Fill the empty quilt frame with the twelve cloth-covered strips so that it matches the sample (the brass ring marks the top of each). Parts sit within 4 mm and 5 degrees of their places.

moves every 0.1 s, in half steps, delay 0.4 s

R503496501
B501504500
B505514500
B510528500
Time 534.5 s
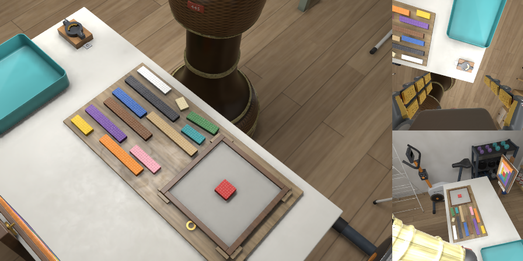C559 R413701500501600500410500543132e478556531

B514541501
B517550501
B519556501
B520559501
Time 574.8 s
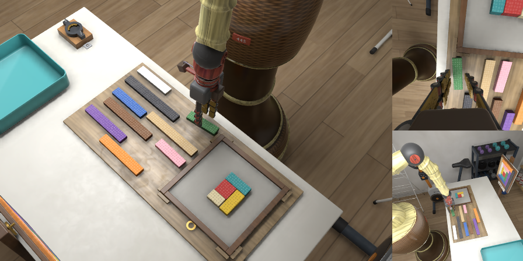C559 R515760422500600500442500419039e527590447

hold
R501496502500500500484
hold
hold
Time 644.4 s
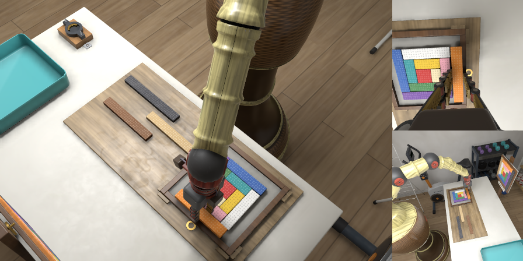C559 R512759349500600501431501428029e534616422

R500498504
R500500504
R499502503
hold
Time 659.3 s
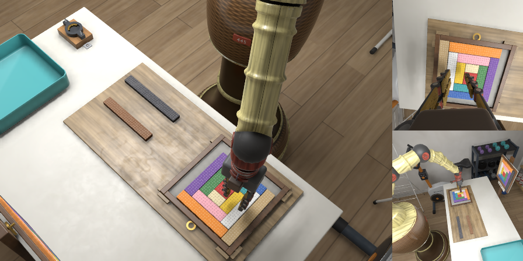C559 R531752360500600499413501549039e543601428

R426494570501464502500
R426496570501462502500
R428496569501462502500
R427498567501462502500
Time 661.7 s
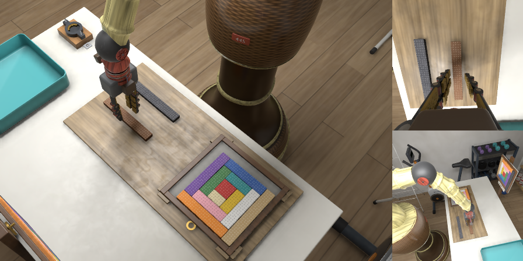C559 R458757426500600500431500428039e496596461

hold
R504496500
hold
hold
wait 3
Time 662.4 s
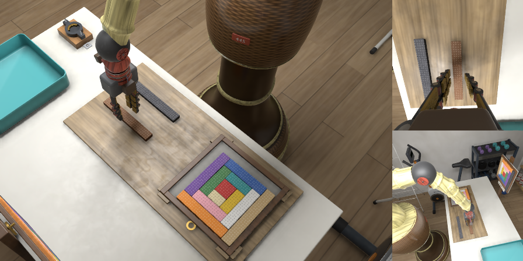C559 R458757426500600500430500428039e496596461

hold
R504504500
R504512500500498500500
R504524500
R503528501
R503524501
R500512500
hold
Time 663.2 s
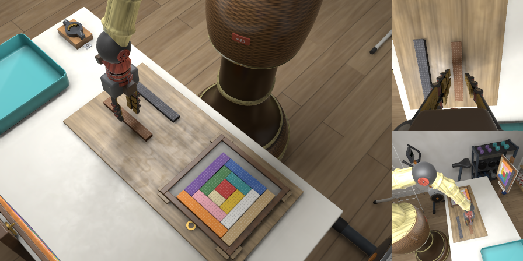C559 R458759426500600500431500428039e495599460

hold
hold
R503496501500500500484
hold
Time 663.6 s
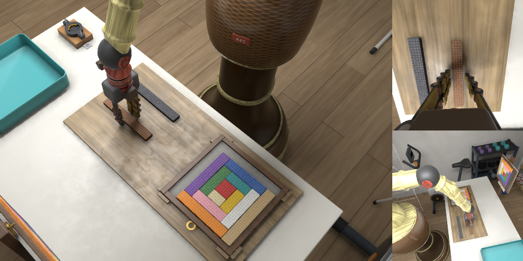C559 R458764425500600500431500428039e494602459

hold
hold
hold
hold
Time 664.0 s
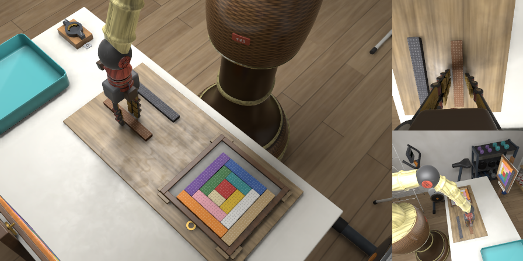C559 R458764426500600500431500428039e494602459

hold
R503496501500500500492
hold
hold
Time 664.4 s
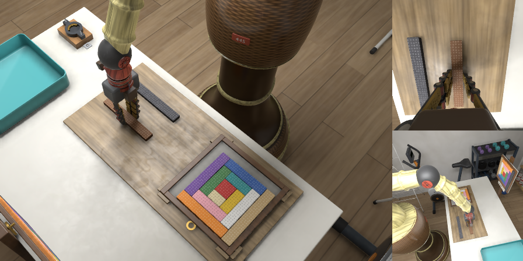C559 R458764426501600500431500428029e494602459

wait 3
R503488501
R503478501
R506460499
R514448496
R540446482
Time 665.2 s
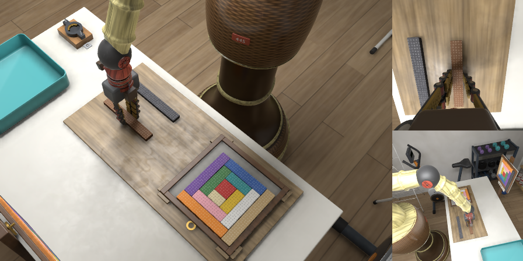C559 R458764426501600500431501428029e495602459

R570456471
R590470460
R596478455500500500500
R601486456
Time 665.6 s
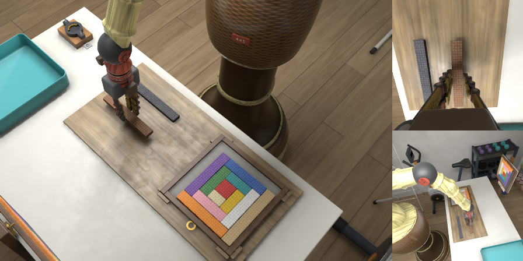C559 R459758425500600500431500428029e497596460

R601488457
R600492458
R600494458
R599496456
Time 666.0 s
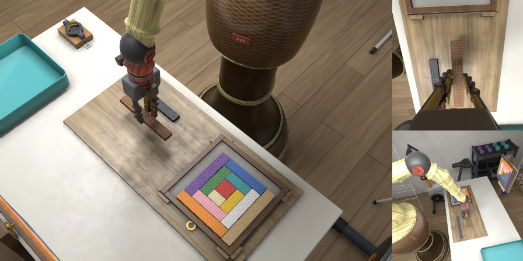C559 R476751417499600500431500428029e508589456

R598496455
R599498456
R599500456
R599502456
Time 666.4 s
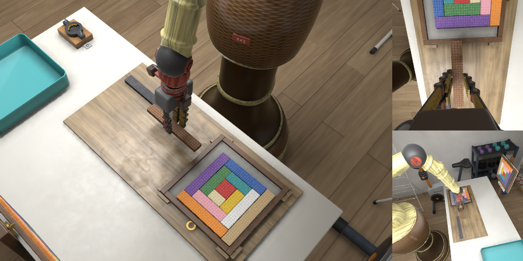C559 R499750407499600501431500428029e525587448

R597502457
R595504458
R590508460
R577512466
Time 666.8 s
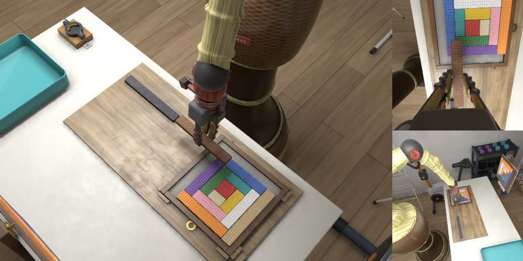C559 R520750397499600501431500428029e538587442

R566514471
R551514477
R539514485
R525510491
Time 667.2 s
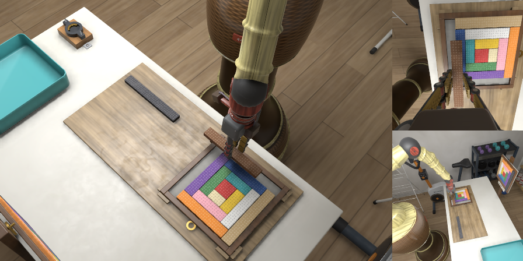C559 R539752388499600501431500428029e549590437

R514504496
R505500498
hold
R499496503
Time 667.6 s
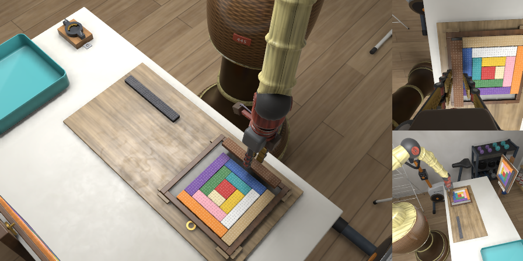C559 R549755384499600501431500428029e555594434

hold
hold
hold
R497496503
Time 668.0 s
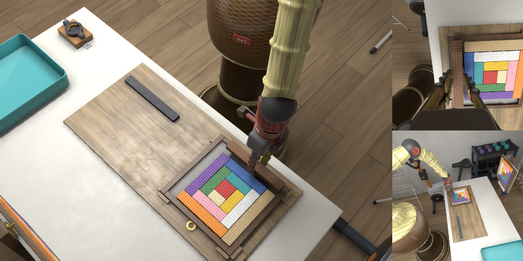C559 R551756383500600500431500428029e555594433

R495496504
hold
hold
hold
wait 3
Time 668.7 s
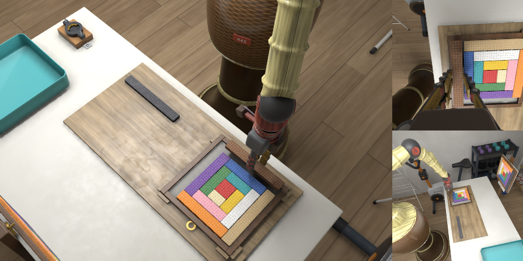C559 R550756383500600500431500428029e555594434

R499504503
R499512503
R499516503
R500514500
R498508501
R495502498
R492498497
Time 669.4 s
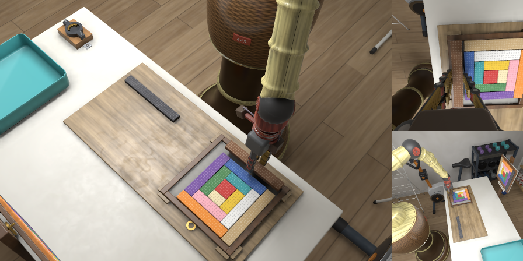C559 R550758383500600501431500428029e555595433

hold
R498498501
R499500503
R499500503
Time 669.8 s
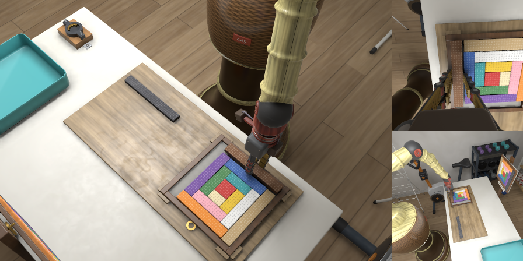C559 R550760382500600500431500428029e554598431

R499500503
hold
hold
hold
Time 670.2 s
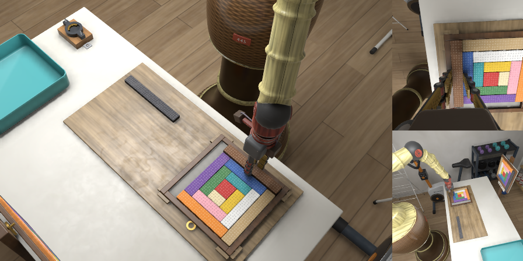C559 R549761382500600500431500428029e554598431

R499496503499500498510
hold
hold
hold
hold
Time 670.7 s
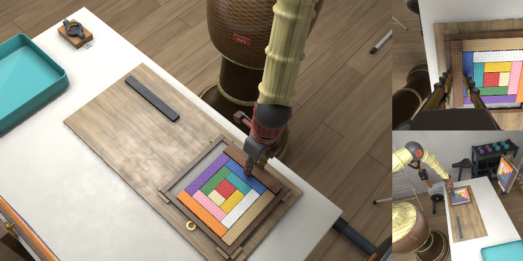C559 R549761382500600500431500428029e554599431

hold
hold
hold
R499488503
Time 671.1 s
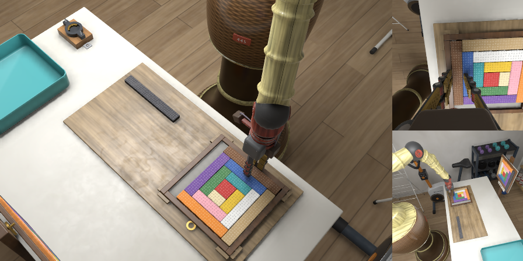C559 R549761382500600500431500428038e554599431

R498478505
R488466512
R474460525
R451462543
R432472559
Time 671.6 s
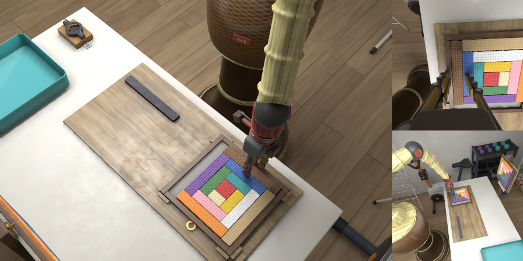C559 R549759382500600500431500428039e554597432

R419480569
R416486572501500502500
R415490575
R415494575
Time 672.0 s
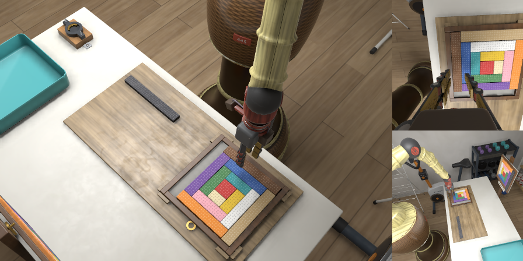C559 R540753390501600500431500428039e548590438

R414494573
R414496573
R414498573
R415500575
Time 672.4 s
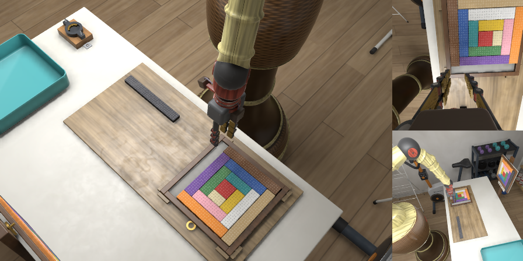C559 R525751403500600500431500428039e539586444

R415502575
R414502573
R415506570
R419510569
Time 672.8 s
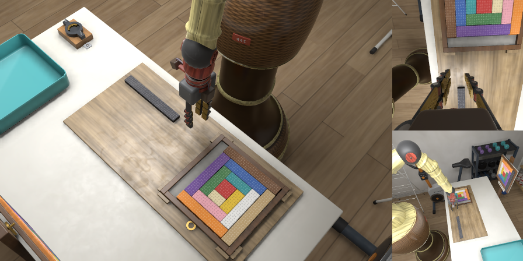C559 R507751418501600500431500428039e527584452

R431512561
R440514553
R454514540
R465514531
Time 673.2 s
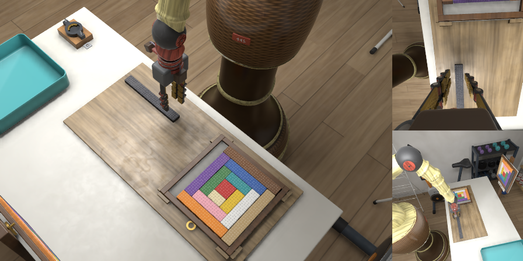C559 R487753435501600499431500428039e511585462

R478510520
R488506512
R495502504
hold
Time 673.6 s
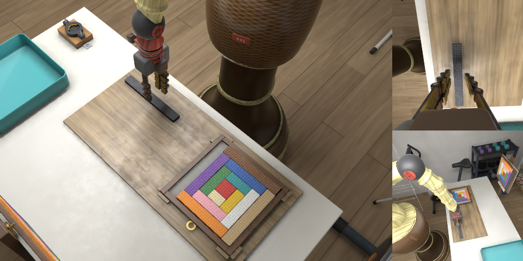C559 R477756443501600500431500428039e503588467

hold
hold
hold
hold
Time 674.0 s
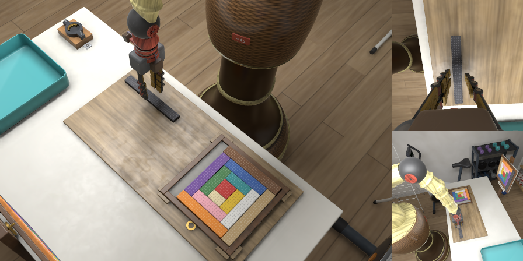C559 R475757445500600500431500428039e501589468

R504498500
hold
R504496500
hold
R503496501
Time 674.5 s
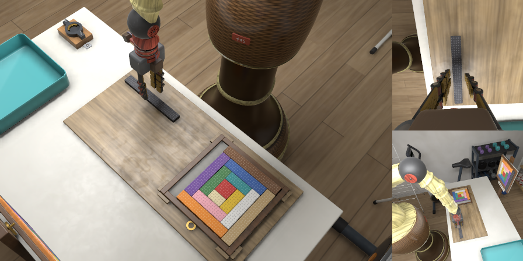C559 R475757445500600500431500428039e501589468

hold
hold
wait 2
R502504504
R502512504
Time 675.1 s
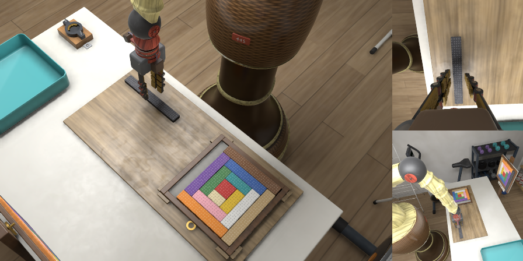C559 R475757445500600500431500428039e502589468

R502522504
R503526501
R503524501
R503514501
R501504502
hold
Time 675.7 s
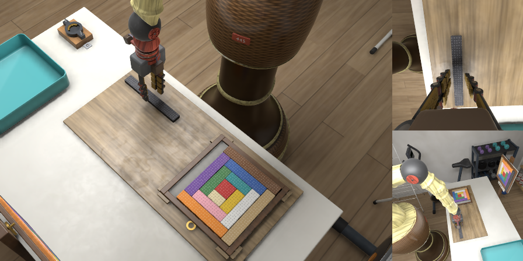C559 R475761445500600500431500428039e500593466

hold
R503496501500502500484
Re491502484
hold
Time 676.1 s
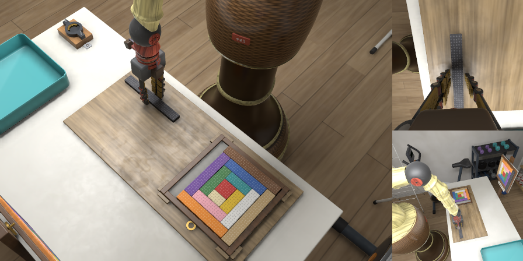C559 R475764445500600500431500428039e499595466

hold
hold
hold
hold
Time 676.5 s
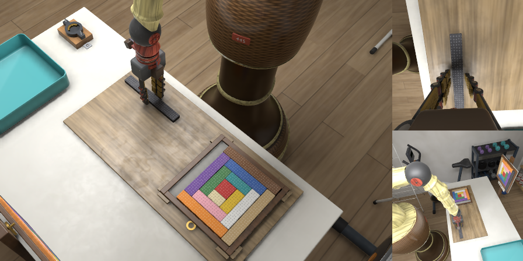C559 R475764445500600500430500428039e498595465

R503496501500500500492
hold
hold
R502488499
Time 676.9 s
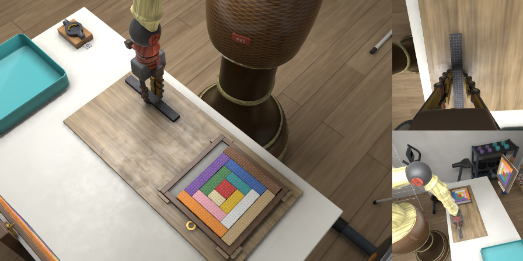C559 R475764445500600500430500428029e498595465

R502478499
R504462498500502500500
R507452497500508500500
R513452481500518500500
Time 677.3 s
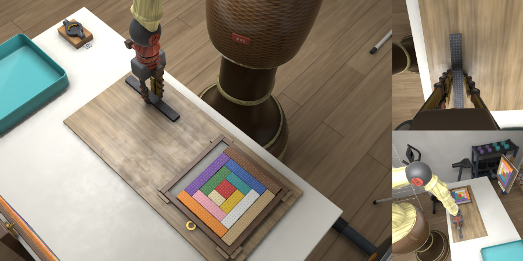C559 R476764445500600500430500428029e499594465

R522462466500528500500
R528474455500534500500
R531480451500538500500
R533484451500538500500
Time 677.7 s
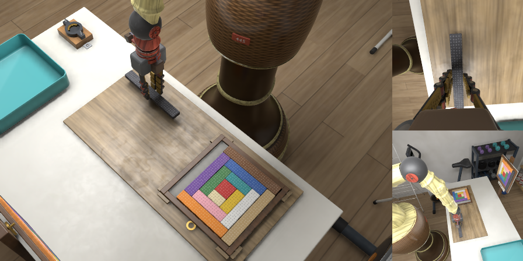C559 R476757444500600500427500431029e501589467

R532486449497538499500
R532488449497538499500
R533490451499538498500
R532492449499538498500
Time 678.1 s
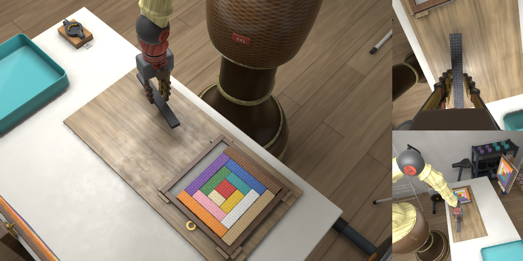C559 R482752433499600501411500455029e509585462

R532494449499538498500
R533496451500538500500
R532496449498538501500
R531496447497538499500
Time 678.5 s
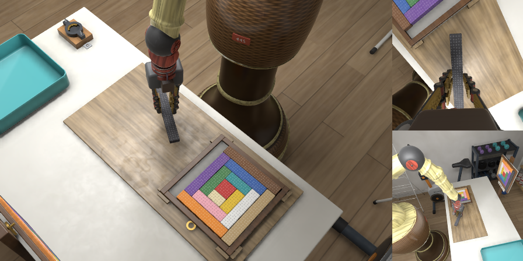C559 R489750422500600500402500481029e515585456

R533498451499538498500
R533500451499536498500
R532502449498536501500
R532504449498538501500
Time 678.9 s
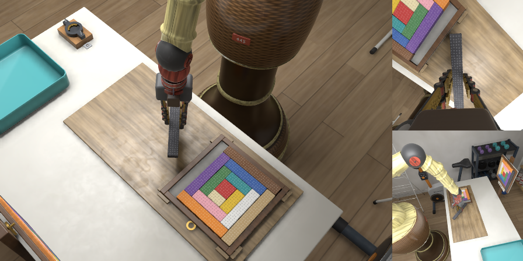C559 R496750411500600500400500509029e520586451

R531506451497538499500
R529508452497536499500
R528510455499534498500
R523510459499532498500
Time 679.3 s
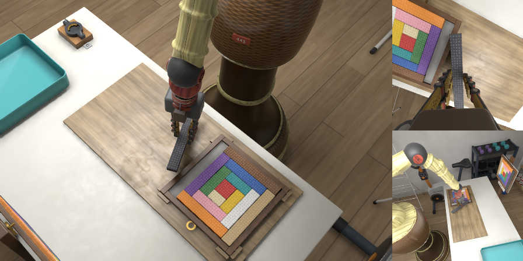C559 R502751400499600501407499536029e525589445

R520510467499528498500
R515508476498522501500
R512506482498516501500
R509504490498510501500
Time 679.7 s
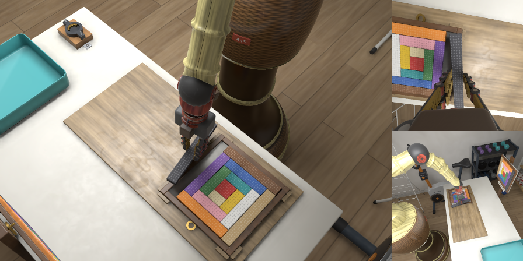C559 R508754389500600501419500558029e529594439

R505502496499506498500
R502500499499504498500
hold
R499496503
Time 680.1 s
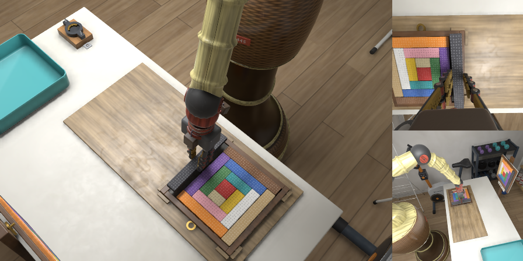C559 R511756385500600500427499568029e531596436

hold
hold
hold
R497496503
R495496504
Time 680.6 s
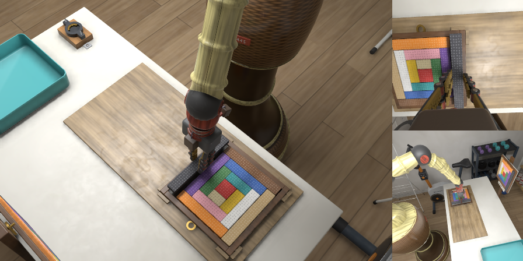C559 R511756384500600500428500569029e531597436

hold
hold
hold
hold
hold
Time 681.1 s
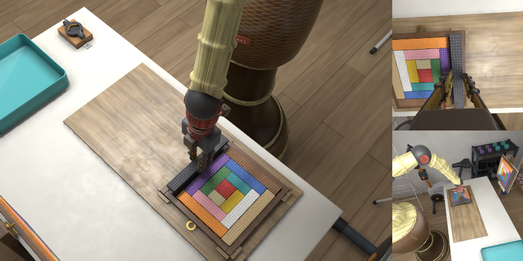C559 R511756385500600500428500569029e530597436

hold
R502504504
R502512505
R502516505
R502514504
R504508500
R505500498
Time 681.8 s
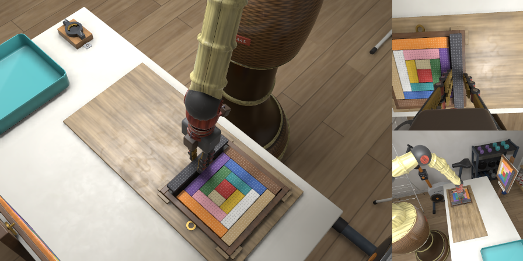C559 R511758385500600500428500569029e530598436

R505496496
hold
R500500500501500497500
R500500500503500497500
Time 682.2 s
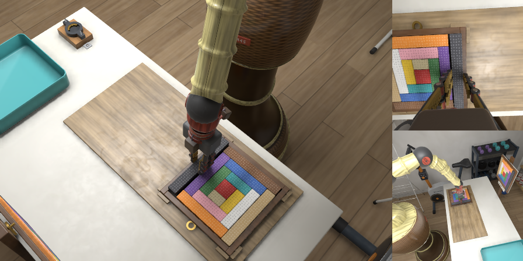C559 R512760385500600500428500569029e531600435

R497500499503500497500
R495498498
R496498500498500501500
R499498503497500503500
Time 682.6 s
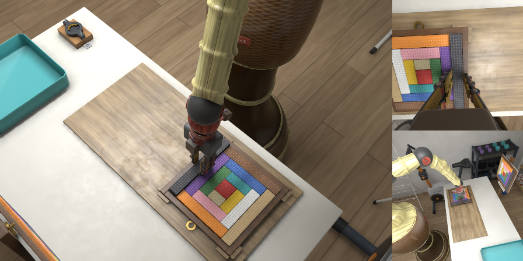C559 R513761384501600501428500569029e531600434

R499496503497500503500
R499498503497500503500
hold
hold
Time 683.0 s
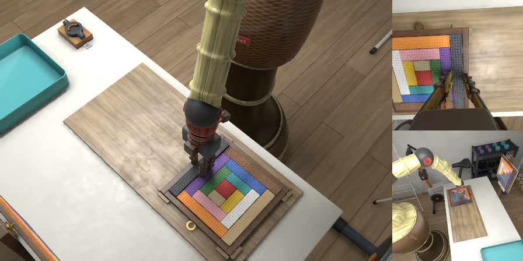C559 R512761383501600501428500569029e530601434

hold
R499498503500500500510
hold
hold
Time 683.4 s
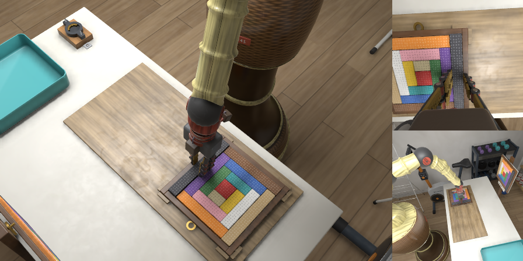C559 R512761383500600500428500569029e531601434

hold
hold
hold
hold
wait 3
